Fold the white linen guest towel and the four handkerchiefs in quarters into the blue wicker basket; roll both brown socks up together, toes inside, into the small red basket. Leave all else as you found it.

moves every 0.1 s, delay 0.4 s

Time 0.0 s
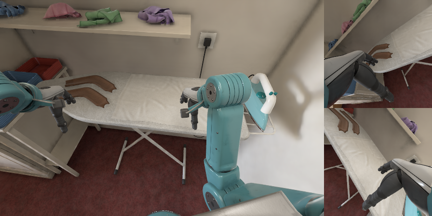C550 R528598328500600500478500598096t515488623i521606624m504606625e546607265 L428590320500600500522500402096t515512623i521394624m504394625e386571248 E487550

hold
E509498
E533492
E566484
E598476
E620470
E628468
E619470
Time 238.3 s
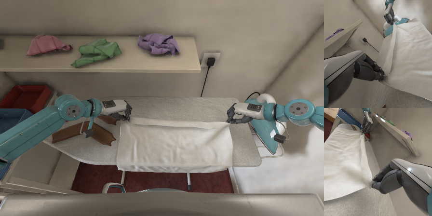C555 R576629326483598513421478558000t515538623i521549625m506540621e634552254 L466629330519598512419522446000t513458625i522451625m505447626e391583257 E500554

hold
L500500501
hold
hold
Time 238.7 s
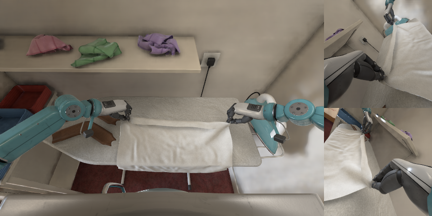C555 R576629326483598513421478558000t515538623i521549625m506540621e634552254 L466629330519597512419522446000t513458625i522451625m505447626e391583257 E500554

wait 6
R500500503500501500500 L500500502
R500501506 L500501505500499500500
R500502509500502501500e498500506 L500501509500498500500
R500502512500503501500 L500501513501498500500
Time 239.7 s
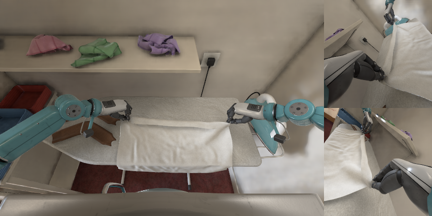C555 R576629326483598513421478558000t515538623i521549625m506540621e634552254 L466629330519597512419522446000t513458625i522451625m505447626e391583257 E500554

R500502515500503500500 L500502515501497499500
R501503517500503500500 L500503516500497499500
R501503517501503501500 L500503518500497500500
R500503517501503501500 L501503518501497500500
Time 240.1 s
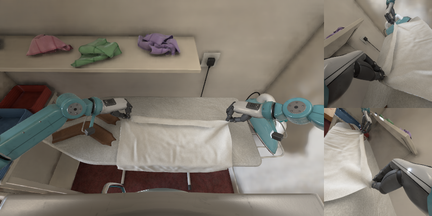C555 R576630329482597514423477560000t515538623i521549625m506540621e634553255 L466630333518597513420522445000t513458625i522451625m505447626e392584259 E500554

R500503518501503500500 L501503517501497500500
R501503518501503500500 L500503517501497500500
R501503517501504501500 L500504517501497499500
R501503517501504501500 L500504518501496499500
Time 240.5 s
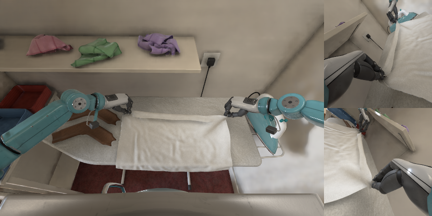C555 R576631336482597515425477562000t515538623i521549625m506540621e632555260 L466631339519597514422523442000t513458625i522451625m505447626e396585262 E500554

R501504517501503500500 L501503517
R501504517500503500500 L500503517500497500500
R501504517500503500500 L500504517501497500500
R500504517501503500500 L500505517501497499500
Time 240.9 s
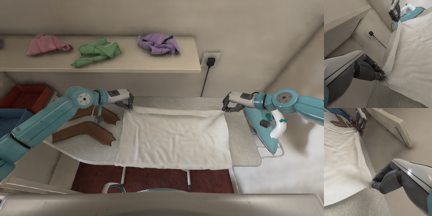C555 R576632344482597517429475566000t515538623i521549625m506540621e629558264 L466633348519597516425525439000t513458625i522451625m505447626e400586266 E500554

R500504517501503500500 L500504517501497499500
R501505517501503501500 L501504517501497500500
R501505517501503501500e490505511 L501505517501497500500
R500505516501503500500 L501505517501497500500
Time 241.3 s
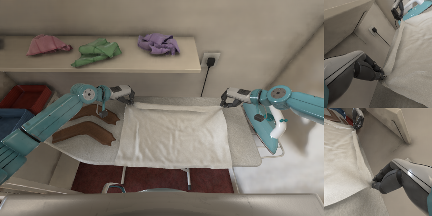C555 R577634352482597518432475569000t515538623i521549625m506540621e625561268 L467634355519597517428526436000t513458625i522451625m505447626e404587270 E500554

R500504516501503500500 L500504515500497499500
R501504513 L500503513500497499500
R501503510500501500500 L500503510501498500500
R500502507500501500500 L500502507
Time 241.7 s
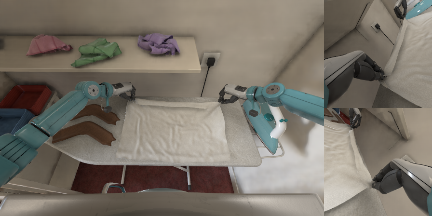C555 R577636358482596520435473571000t515539623i521549625m506540621e621564272 L467636362519596519430527433000t513458625i522451625m505447626e409587274 E500554

R500500504501501500500
R500500501 L500500501500499500500
hold
hold
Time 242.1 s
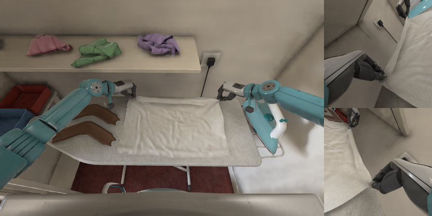C555 R577638365482596520438473573000t515539623i521549625m506540621e617567276 L467638368519596520433528431000t513458625i522451625m505447626e414587278 E500554

hold
hold
hold
R500498497 L500498497
R500496493 L499496494
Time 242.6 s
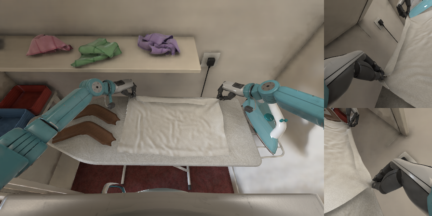C555 R577638365482596521438472573000t515539623i521549625m506540621e616567276 L467638369519596520434528430000t513458625i522451625m505447626e414587278 E500554

R499493489 L499494489
R499491486 L499492486
R499490483 L499491482
R499490481 L499490481
R499491480499500500500 L499492480
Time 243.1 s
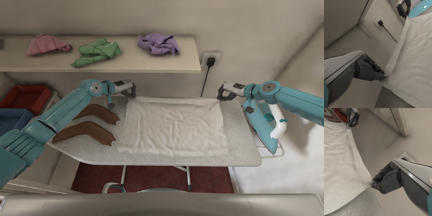C555 R577637363482596521438472573000t515539623i521549625m506540621e618566275 L467637367519596520434528430000t513458625i522451625m505447626e413587277 E500554

R499493479 L499493479i496521489
R499495479 L499495479
R499497479 L499497479499501499500
R500498479500499501500 L499499479
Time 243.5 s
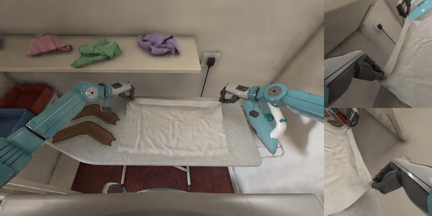C555 R576633357482596522438472573000t515539623i521549625m506540621e624561271 L466633360519596520434528430000t513458625i522452625m505447626e407588272 E500554

R499500478500498501500 L499500479500501500500
R499501478500498500500 L500501478501502500500
R499502478500498500500 L500502478
R499503478500498501500 L499503478500502499500
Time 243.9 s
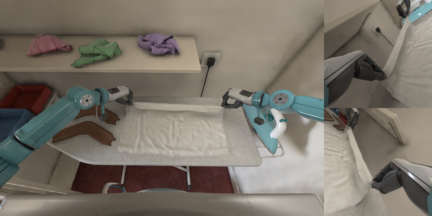C555 R576631348482596521438473574000t515539623i521549625m506540621e629555266 L466631351519596520434528431000t513458625i522453625m505447626e402588265 E500554

R499503477500498501500 L499503478500502499500
R499503478501498501500 L499504478500502499500
R500504479501498500500 L499504478
R499505479500498500500 L499505479500502500500
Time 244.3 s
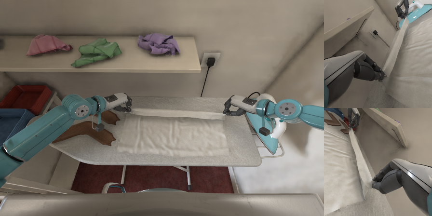C555 R576631337481596521436472572000t515539623i521549625m506540621e632554260 L466631340520596520432529432000t513458625i522453624m505447626e397588258 E500554

R499505480 L500506480
R499507480500498500500 L500507480500502500500
R500508480500498500500 L499508480500502500500
R500510480500498501500 L499511480500502500500
